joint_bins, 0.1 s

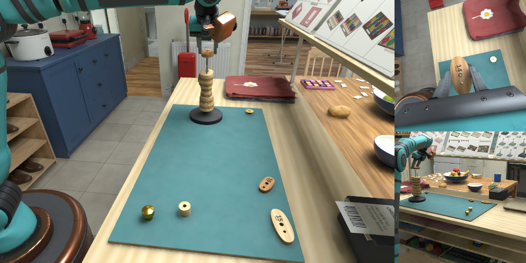R joints -13 14 74 29 81 110, 799 278 276, 8 51 -86, 99 -15 0, 43. Camera 717 -580 461, 5 85 -52, 100 -5 0

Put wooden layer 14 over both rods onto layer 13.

128 128 132 128 125 126 77
